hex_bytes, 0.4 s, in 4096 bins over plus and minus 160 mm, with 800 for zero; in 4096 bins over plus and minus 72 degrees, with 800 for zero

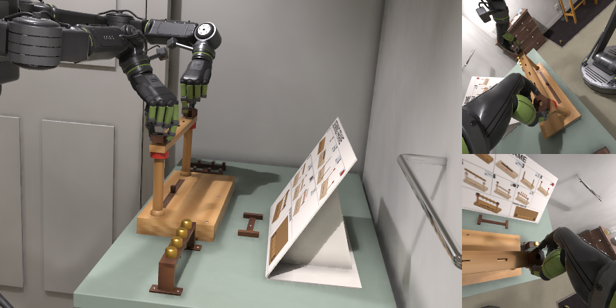R -138 315 1330, 0 100 1, 79 0 -61, 22, tips 15 21 124, 14 70 125, 7 44 64, -10 43 57, -22 42 52. L -97 313 1654, 0 100 -1, 23 1 97, 22, tips 15 -21 124, 15 -70 125, 7 -44 66, -10 -42 59, -22 -41 53. Base. Camera 547, 2 25 97, 100 -7 0

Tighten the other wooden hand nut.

8047FE80A80A7FE95DEBD8017A98137FE8488098008038098008008008017F57F88038058087F880995DEDD7F785A8117F67A98198007F87E88007FD7ED7FE7FB7F2800800800
